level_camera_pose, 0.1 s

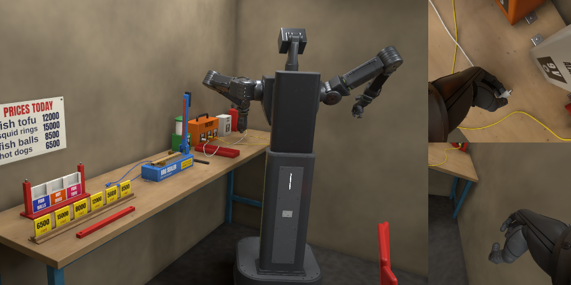R 834 417 2209, 0 100 0, -17 0 99, 17, tips 14 19 90, 14 60 91, 5 37 62, -8 34 55, -18 33 50. L 202 566 2464, 26 62 74, 27 -78 56, 7, tips 12 -29 104, 19 -48 105, 5 -48 105, -8 -36 47, -18 -35 43. Base. Camera 627, 1 26 97, 100 -4 0
R709604802500600500483500599017t500500500i500500500m500500500r500500500l500500500 L550641866526562574527422556007t500500500i500500500m500500500r500500500l500500500 B500500500

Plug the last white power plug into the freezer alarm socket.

Rt500499500i501500500l500500499 L549643868529562573529421555000t504478491i499512495m500511495
